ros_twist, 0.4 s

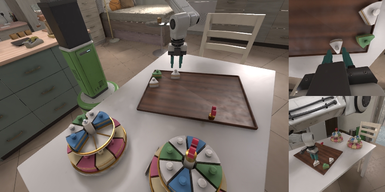R 592 196 88, 0 0 -100, -89 -45 0, 34. Base. Camera 894 -450 484, -50 56 -66, 80 60 -10

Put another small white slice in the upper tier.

twist: {linear: {x: -0.001, y: -0.002, z: -0.034}, angular: {x: 0.00, y: 0.00, z: 0.00}}
gripper: {position: 0.034}
cmd_vel: {linear: {x: 0.000, y: 0.000}, angular: {z: 0.000}}
